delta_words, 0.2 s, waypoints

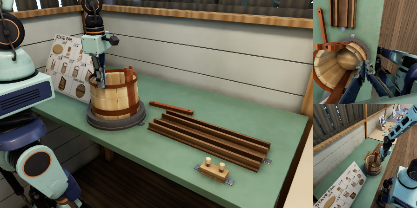R -208 353 881, 1 100 2, -27 2 -96, 3. Base. Camera 545, 0 45 89, 100 1 0

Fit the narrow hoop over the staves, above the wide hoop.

R up 1 tipaway 0 close 3 B500500500
